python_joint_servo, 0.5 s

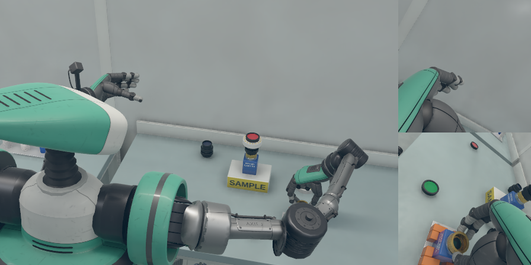R joints 52 70 -38 62 110 -94 -92, 453 -499 81, 0 0 -100, 20 98 -1, 26, tips 14 26 124, 24 68 125, 6 66 125, -10 40 64, -21 39 58. L joints 35 -1 -19 135 14 -81 87, 484 -13 374, 37 -90 -20, -92 -38 -1, 96, tips 15 12 123, 21 -106 124, 4 -106 125, -13 -107 122, -28 -104 102. Torso joints 267. Base. Camera -754 -450 1126, 81 17 -57, 21 -98 1
right.servo_j([0.907, 1.229, -0.663, 1.079, 1.923, -1.643, -1.602])
right.gripper.move(0.026)
right.move_thumb(0.014, 0.026, 0.124)
right.move_index(0.024, 0.068, 0.125)
right.move_middle(0.006, 0.066, 0.125)
right.move_ring(-0.010, 0.040, 0.064)
right.move_little(-0.021, 0.039, 0.058)
left.servo_j([0.618, -0.025, -0.334, 2.349, 0.239, -1.412, 1.513])
left.gripper.move(0.096)
left.move_thumb(0.015, 0.012, 0.123)
left.move_index(0.021, -0.106, 0.124)
left.move_middle(0.004, -0.106, 0.125)
left.move_ring(-0.013, -0.107, 0.122)
left.move_little(-0.028, -0.104, 0.102)
torso.move(0.267)
base.move(0.000, 0.000, 0.000)

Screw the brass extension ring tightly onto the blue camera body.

right.servo_j([0.524, 1.745, -0.721, 1.675, 2.012, -0.682, -0.534])
right.gripper.move(0.011)
right.move_thumb(0.016, 0.033, 0.123)
right.move_index(0.023, 0.063, 0.124)
right.move_middle(0.006, 0.062, 0.124)
right.move_ring(-0.010, 0.040, 0.058)
right.move_little(-0.020, 0.040, 0.054)
left.servo_j([0.620, -0.026, -0.334, 2.348, 0.239, -1.413, 1.514])
